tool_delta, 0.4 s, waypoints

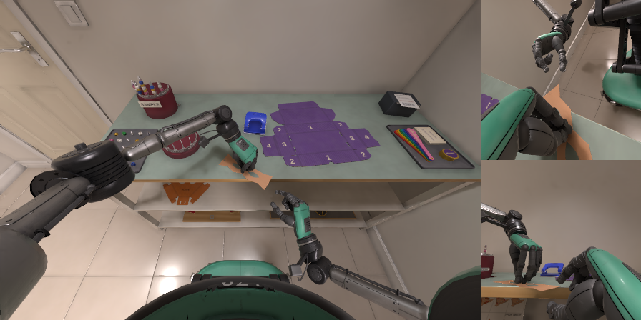R 122 515 229, -59 34 73, 27 -77 58, 18, tips 15 24 125, 15 70 125, 6 43 74, -10 41 66, -21 39 60. L 12 508 347, 1 100 0, -80 1 59, 0, tips 13 -45 122, 22 -47 125, 4 -50 126, -12 -47 122, -27 -49 109. Base. Head 0 46. Camera 1303, 0 79 61, 100 0 0

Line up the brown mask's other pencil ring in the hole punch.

R506497507498495468499t500500499i500500500m500500499r500499500l500500500 L510514504500501437500t504487495i498508496m501506497r500500500l500500500 B500500500 E500500
